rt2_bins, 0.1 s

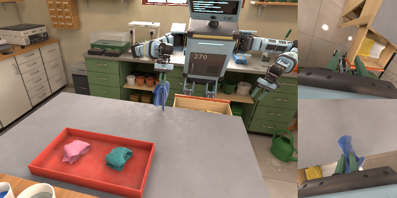R 520 -281 992, 35 0 -94, 0 -100 -1, 12. L 335 339 884, 13 -35 -93, 16 -92 36, 46. Base. Camera 1543 -146 1476, -85 -18 -50, -22 98 2

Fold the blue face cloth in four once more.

0 128 128 128 128 128 128 238 128 128 128 128 128 128 149 128 128 128
